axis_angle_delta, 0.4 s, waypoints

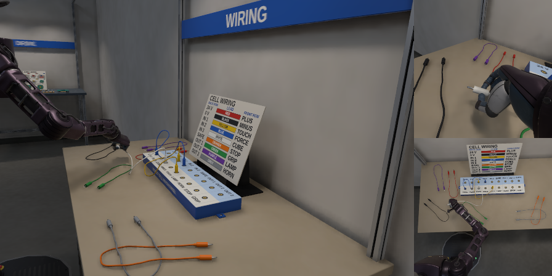R 517 5 48, -11 51 -86, 98 21 0, 2, tips 13 28 90, 15 48 92, 5 37 54, -8 33 49, -18 33 44. Base. Camera 260 -1453 481, 44 86 -25, 90 -44 3

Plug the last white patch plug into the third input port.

position: -1.1 -1.6 5.5; rotation: -0.05 -0.82 0.57 12.8; gripper: 0.0; thumb: 0.2 1.0 -0.4; index: 0.2 -1.0 -0.5; middle: 0.0 0.0 0.0; ring: 0.0 0.1 -0.1; little: 0.0 0.1 0.0
base: 0.0 0.0 0.0
